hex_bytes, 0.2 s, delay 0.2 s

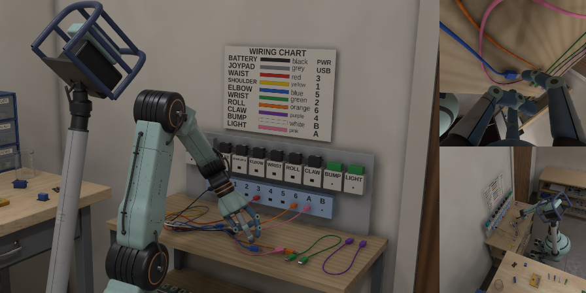R 99 614 1492, 48 85 -21, 78 -52 -33, 38, tips 0 28 102, 23 13 146, -23 13 146. Base. Camera 652, 0 22 98, 100 -1 0

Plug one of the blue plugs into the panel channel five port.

7FD7D9842800800800BB7800800800800800800800800800800800800
